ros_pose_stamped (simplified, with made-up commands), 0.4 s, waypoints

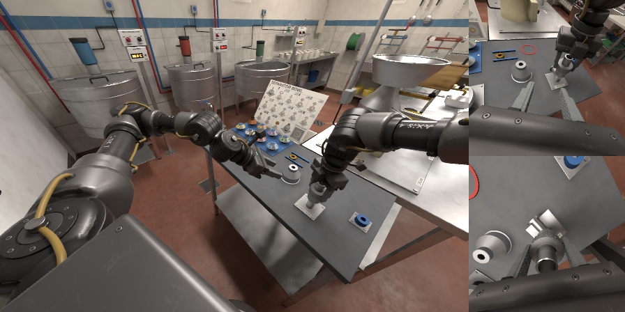R 581 -16 102, 0 0 -100, -73 -69 0, 59. L 523 140 178, 55 -61 -57, -74 -67 1, 49. Base. Camera 121 47 570, 64 42 -65, 55 -84 0
right_pose: {position: {x: 0.5812, y: -0.0156, z: 0.1024}, orientation: {x: 0.918, y: -0.396, z: 0.000, w: 0.001}}
right_gripper: {position: 0.0586}
left_pose: {position: {x: 0.5235, y: 0.1401, z: 0.1780}, orientation: {x: 0.810, y: -0.359, z: 0.423, w: 0.190}}
left_gripper: {position: 0.0491}
base: {forward: 0.0000, left: 0.0000, turn_left: 0.000}

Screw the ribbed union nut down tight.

right_pose: {position: {x: 0.5813, y: -0.0156, z: 0.1027}, orientation: {x: 0.893, y: -0.451, z: 0.000, w: 0.002}}
right_gripper: {position: 0.0475}
left_pose: {position: {x: 0.5233, y: 0.1399, z: 0.1781}, orientation: {x: 0.810, y: -0.359, z: 0.423, w: 0.190}}
